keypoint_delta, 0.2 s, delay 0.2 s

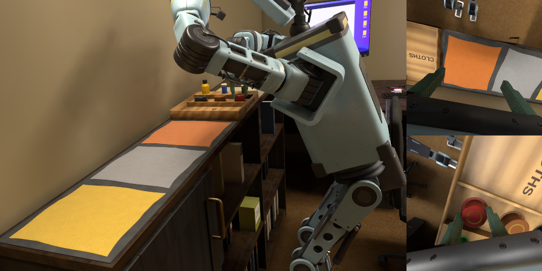R 119 381 1586, 1 100 0, -97 1 -23, 45. L -30 169 1247, 0 100 0, -37 0 -93, 110. Base. Camera 429, -3 33 94, 100 10 0

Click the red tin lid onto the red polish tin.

R500504500492501498508501502 L500501500499500500499500500 B500500500
